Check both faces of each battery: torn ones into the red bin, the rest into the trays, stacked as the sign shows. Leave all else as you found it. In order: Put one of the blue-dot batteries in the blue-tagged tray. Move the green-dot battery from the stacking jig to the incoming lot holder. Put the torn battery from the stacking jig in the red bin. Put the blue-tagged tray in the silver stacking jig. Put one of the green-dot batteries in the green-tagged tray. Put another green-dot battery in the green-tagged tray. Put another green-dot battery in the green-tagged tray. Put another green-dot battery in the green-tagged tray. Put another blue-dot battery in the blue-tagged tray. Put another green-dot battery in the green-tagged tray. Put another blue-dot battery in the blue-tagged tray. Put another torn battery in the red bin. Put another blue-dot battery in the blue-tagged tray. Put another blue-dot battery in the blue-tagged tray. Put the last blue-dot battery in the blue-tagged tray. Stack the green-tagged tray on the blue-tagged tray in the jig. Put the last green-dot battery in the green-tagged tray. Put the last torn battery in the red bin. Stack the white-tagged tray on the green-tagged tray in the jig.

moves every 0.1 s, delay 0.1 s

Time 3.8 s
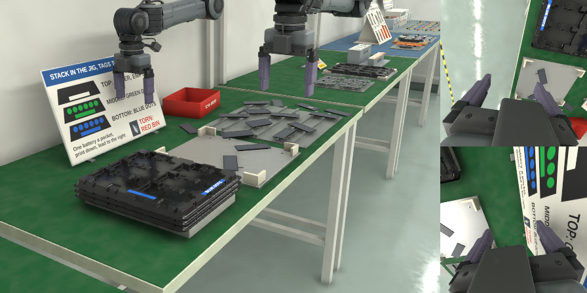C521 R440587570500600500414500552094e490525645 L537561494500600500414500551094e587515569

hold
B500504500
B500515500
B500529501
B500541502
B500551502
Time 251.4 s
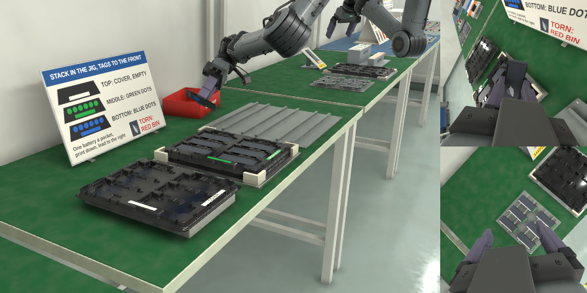C521 R631566767484588545593498537094e670559668 L487590584453562437491567574037e541534536

hold
L498502509502500498500
L496504521505501495500
L494506534508502491500
L492507543510503489500
L491508549511504488500
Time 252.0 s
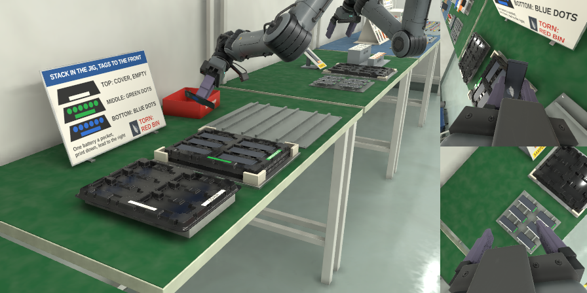C521 R631566767484588545593498537094e670559668 L485593595459572444499561579037e544541547

L490509551512504488500
L490508551513504488500
L490508550513505489500
L491508550513505489500
L491507551513504489500
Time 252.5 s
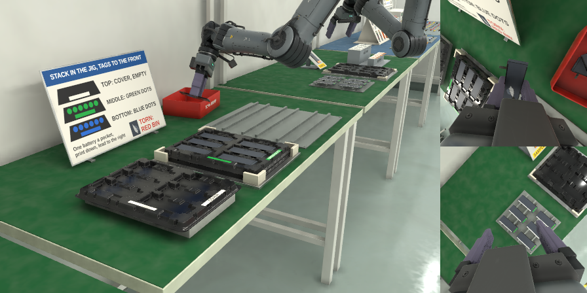C521 R631565767484588545593498537094e670559668 L479598623475591466518539590037e549548573

L490507551513504489500
L490507551513505490500
L491506549513505490500
L492505546513505491500
L494504536510504493500
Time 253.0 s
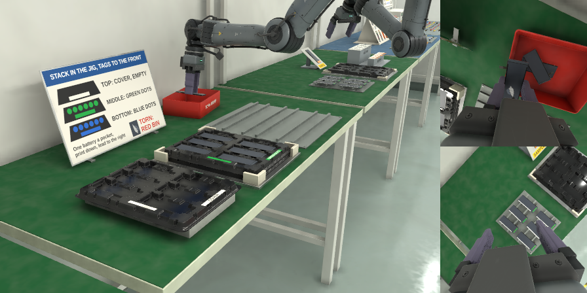C521 R631566767484588545593498537094e670559668 L475601649492599488530514594037e547542595

L496503523506502496500
L498501512504501498500
L499500504
hold
hold
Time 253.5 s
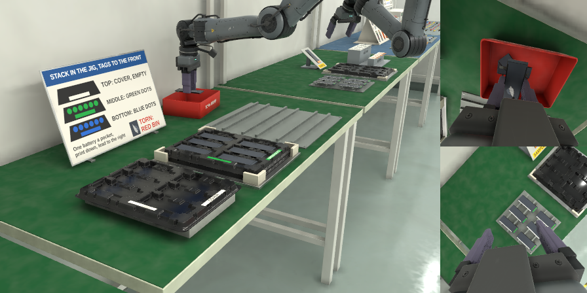C521 R631566767484588545593498537094e670559668 L473603661500600500535500594037e543535605

hold
L500507500
L500515500
L500521501
L500524501
L501522500
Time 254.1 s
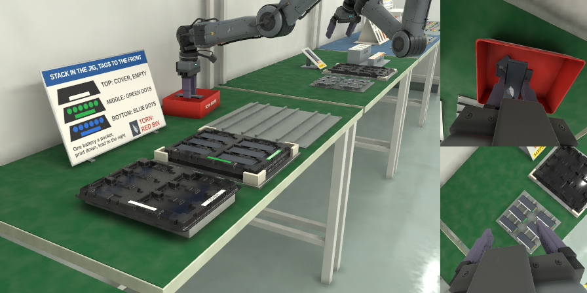C521 R631566767484588545593498537094e670559668 L473609661500600500535500594037e542533606

L500516500
L500512500
L500508500
L500505500
L500502500500500500510
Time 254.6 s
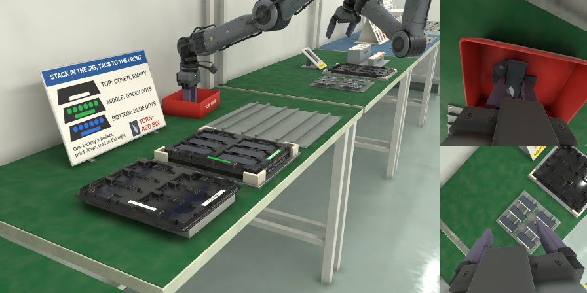C521 R631565767484588545593498537094e670559668 L474618661500600500535500594037e539529609

L500500500500500500507
L500500500
hold
hold
hold
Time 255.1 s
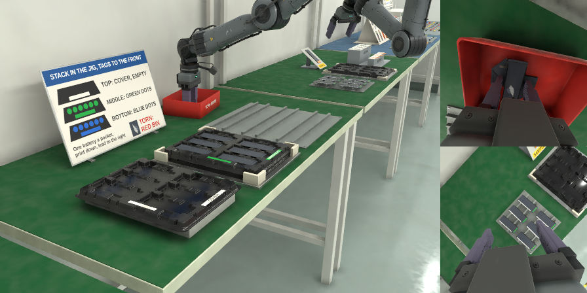C521 R631566767484588545593498537094e670559668 L473618661500600500535500594044e539529609

hold
hold
L500491500
L500480500
L500468499
L500461495500499500482
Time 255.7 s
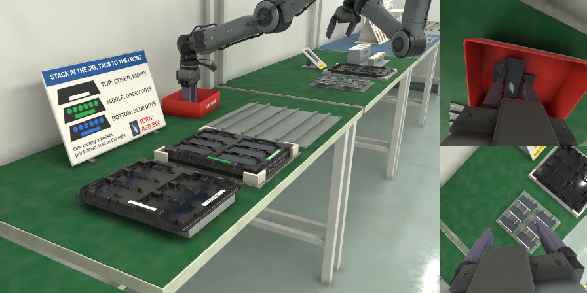C521 R631566767484588544593498537094e670559668 L473612661500600500535500594044e542533606

L499471477499495500500
L499487457499490500500
L499497447499488500500
L499501446498488500500
L498501448498489501500
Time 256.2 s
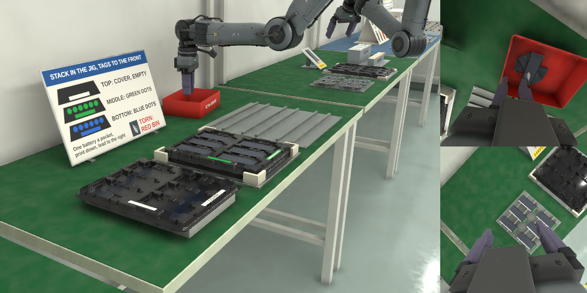C521 R631566767484588544593499537094e670559668 L473601642499600499521501598026e550545593

L498501448498489501500
L499501447499488501500
L499501447499488501500
L499501448498488501500
L498501448498488501500
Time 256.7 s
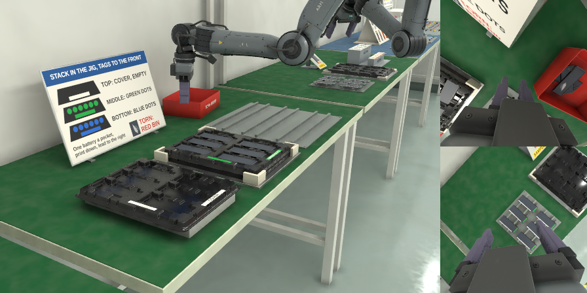C521 R631566767484588544593499537094e670559668 L472601616498600497501503600026e556550581

L498501448499489501500
L499501448499489501500
L499501448499488502500
L498500448499488502500
L498500448499489501500
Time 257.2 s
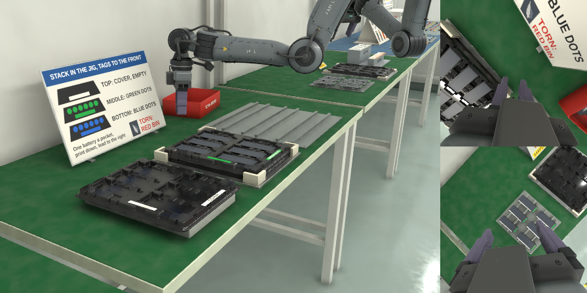C521 R631565767484588544593499537094e670559668 L471602584496600494476505597026e562554569

L498500448498489501500
L499501448498489502500
L499501448499489502500
L499500448499488502500
L498500449499488502500
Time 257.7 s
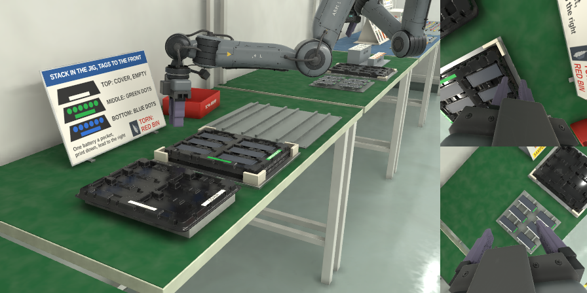C521 R631566767484588544593499537094e670559668 L470602558495599491457506590026e563554562

L498500449499489502500
L498501448499489502500
L499501448499489502500
L499500448499488502500
L499500448499488502500
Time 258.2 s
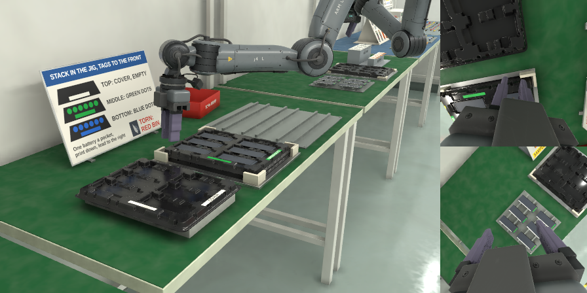C521 R631566767484588544593499537094e670559668 L469602526493599489436505577026e560551553

L498500448499489503500
L498500448499489503500
L498500448499489502500
L498500449499489502500
L499500452499489502500
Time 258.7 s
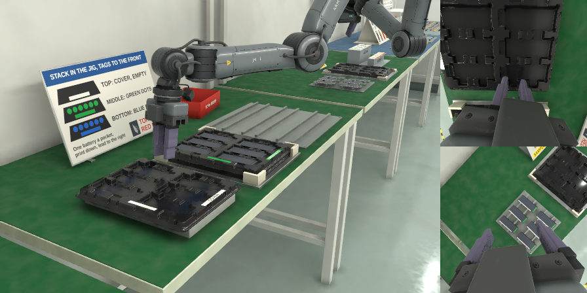C521 R631565767484588544593499537094e670559668 L467603496492599486421502561026e552545544

L500500461500491502500
L499500473500494502500
L499500486
L500500495499499500500
L500500499
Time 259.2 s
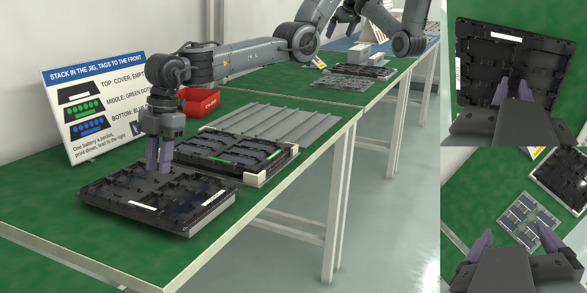C521 R631566767484588544593499537094e670559668 L467603480491598485414500551026e547540538

hold
hold
hold
L500507501500500500497e502500498
L500514501
L500516500
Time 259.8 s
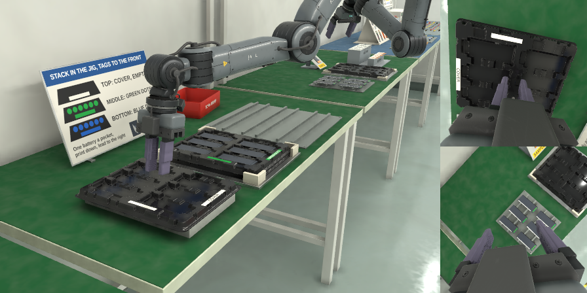C521 R631566767484588545593498537094e670559668 L467605481491598484414501551026e547540537

L500514500
L500511500
L500508500
L500504500
L499501500
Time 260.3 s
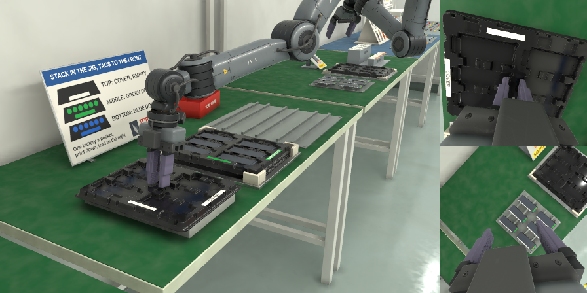C521 R631566767484588545593498537094e670559668 L467611481491598484414500551023e546539537

hold
L500500500500500501496
hold
hold
hold
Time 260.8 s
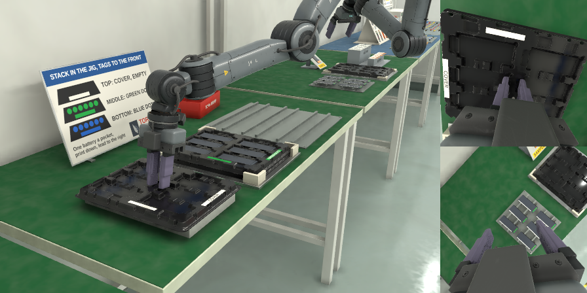C521 R631565767484588545593498537094e670559668 L467611481490598484414500551023e547539538

L500500499500500500496
hold
L499500500500500500496
hold
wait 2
L500493501
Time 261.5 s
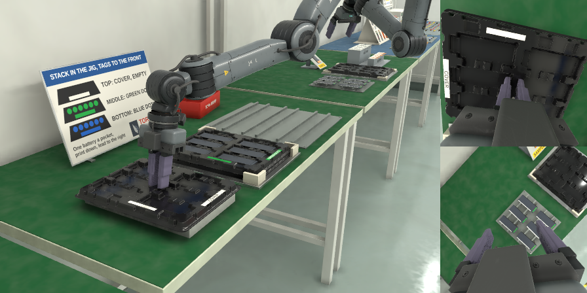C521 R631566767484588545593498537094e670559668 L467611480490598484414500551015e547539537

L501487503
L505488510
L512492520
L519496532
L524500540
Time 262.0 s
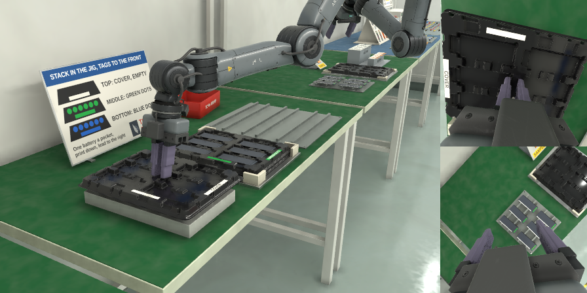C521 R631566767484588545593499537094e670559668 L469606485490598484414499551015e552544541

L526501544
L527500545
L527500545
L526501545
L526501545
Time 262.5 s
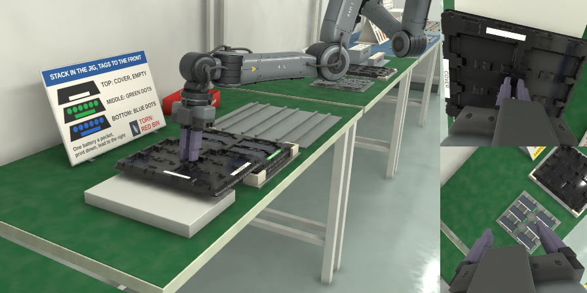C521 R631565767484588545593498537094e670559668 L484606509490598484414499551015e573555553

L526501545
L526501545
L526501544
L523502538
L519503532
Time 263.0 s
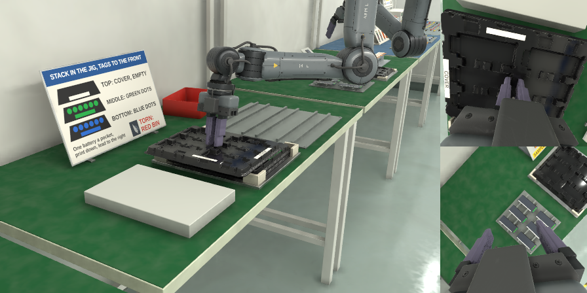C521 R631565768484588545593498537094e670559668 L500606536490598484414500551015e596557555

L513503523
L508503515
L504503509
hold
L501500501
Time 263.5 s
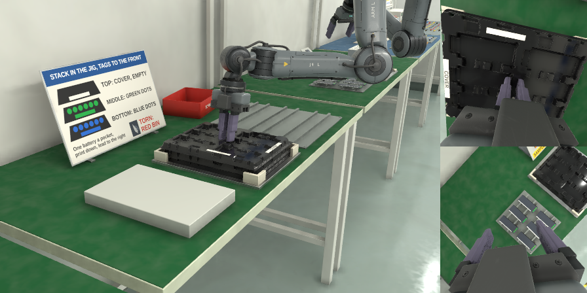C521 R631566767484588545593498537094e670559668 L506608546490598484414500551015e601557554

hold
hold
hold
L500501499
L500503498
L500504499
